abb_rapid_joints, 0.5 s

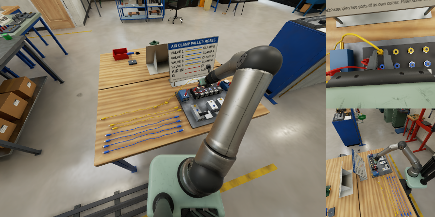R joints 27 40 10 97 37 21 -70, 667 -148 102, 50 16 -85, 29 -96 -1, 13. Torso joints 591. Base. Head 0 55. Camera 5 150 712, 57 0 -82, 0 -100 0
MoveAbsJ [27.2,40.3,10.3,97.1,36.7,21.3,-69.6], vmax, fine, tool0;
g_MoveTo 13.4;
Set_torso [591.2];
Set_base [0.0,0.0,0.0];
Set_head [0.1,54.9];

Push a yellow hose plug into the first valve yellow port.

MoveAbsJ [27.2,40.6,10.4,96.8,36.6,21.2,-69.6], vmax, fine, tool0;
g_MoveTo 0.0;
Set_base [0.0,0.1,0.0];
